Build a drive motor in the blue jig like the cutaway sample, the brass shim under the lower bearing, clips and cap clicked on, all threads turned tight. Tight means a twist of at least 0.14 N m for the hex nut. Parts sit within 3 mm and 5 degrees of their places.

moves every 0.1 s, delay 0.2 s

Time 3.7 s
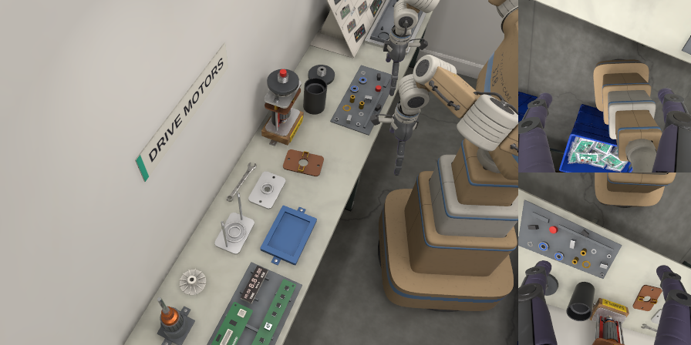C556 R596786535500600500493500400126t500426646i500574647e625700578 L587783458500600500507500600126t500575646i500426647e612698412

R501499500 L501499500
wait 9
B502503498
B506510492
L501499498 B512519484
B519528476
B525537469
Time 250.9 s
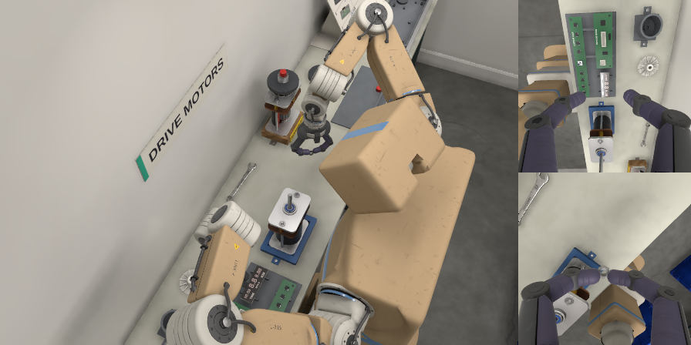C556 R525788454499600501596500527007t500487630i500511630e559699494 L472768358500600500410500544046t500531646i500469646e474686304

R475476437499487499500
R475482437499488500500
R475489439499490500500
R477502446499493500500e471501452
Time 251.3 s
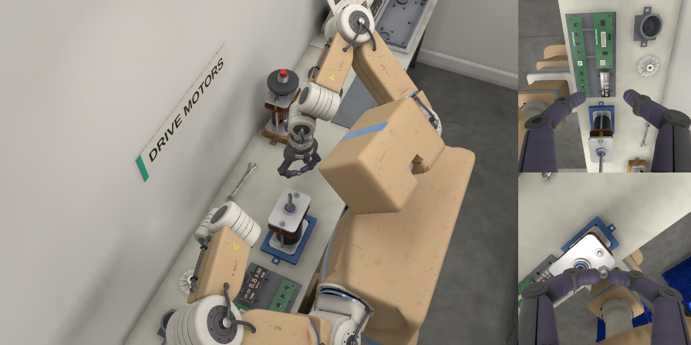C556 R515780432500600501591499542007t500487630i500511630e544691475 L472768358500600500410500544046t500531646i500469646e474686304

R481514456499495501500
R487527470
R492535483
R496533494
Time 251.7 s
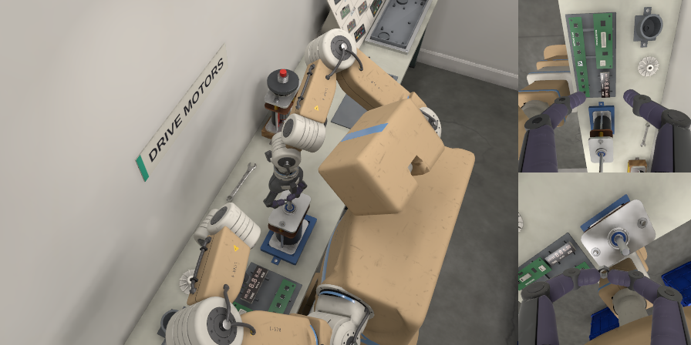C556 R506787412500600501587499549007t500487630i500511630e532694457 L472768358500600500410500544046t500531646i500469646e474686304

R500523499
R502511500
R502503500
hold
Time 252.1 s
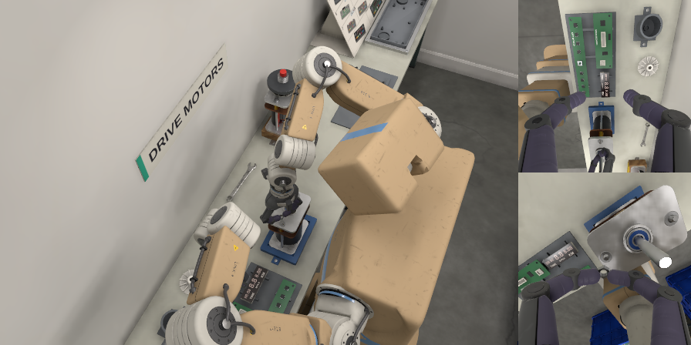C556 R505795411500600500587500549007t500487630i500511630e527701455 L472768358500600500410500544046t500531646i500469646e474686304

R501499501
hold
hold
R502499502
R503499503
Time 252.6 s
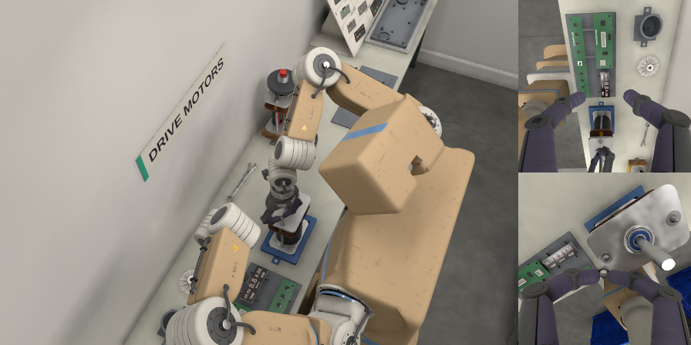C556 R505796411500600500587500549007t500487630i500511630e527701455 L472768358500600500410500544046t500531646i500469646e474686303

hold
hold
R501500500
R502507500
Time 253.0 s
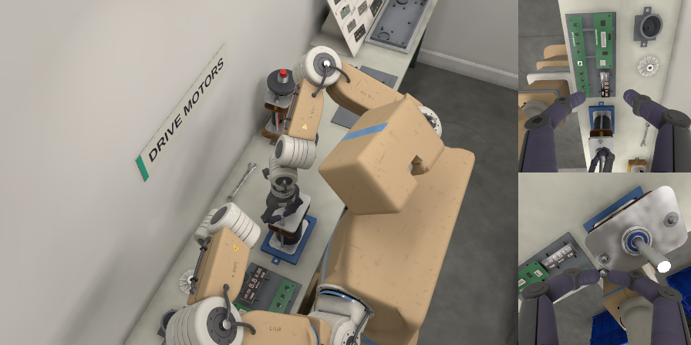C556 R505796412500600500587500549007t500487630i500511630e527701456 L472768358500600500410500544046t500531646i500469646e474686303

R502514501
R502514501
R501511501499500500500
R501508501
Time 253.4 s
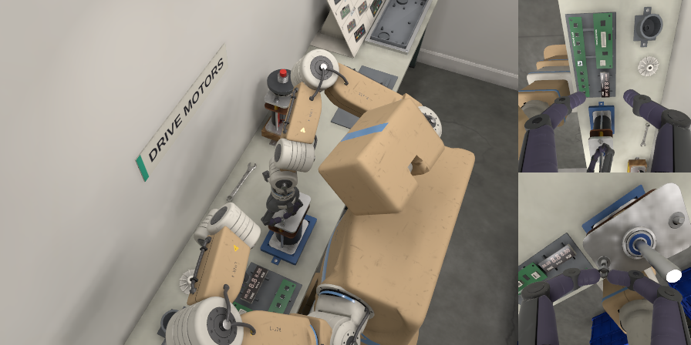C556 R506800412500600500587500549007t500487630i500511630e525704456 L472768358500600500410500544046t500531646i500469646e474686303

R502507500
hold
R502501500500503500500
R502500500500517500500
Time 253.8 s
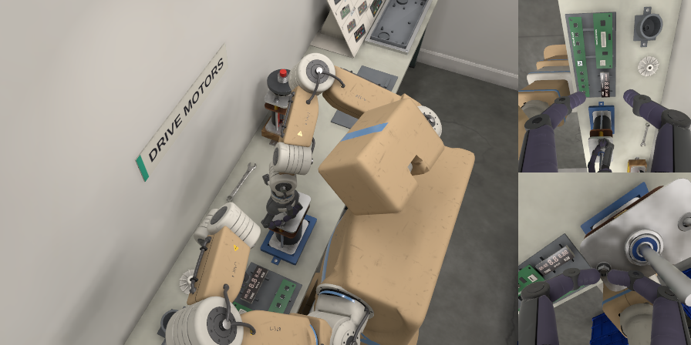C556 R506803412500600499588500548007t500487630i500511630e524706456 L472768358500600500410500544046t500531646i500469646e474686303

R501500500500533500500
R501500500500543500500e498505501
R501500500500545500500
R501500500500545500500
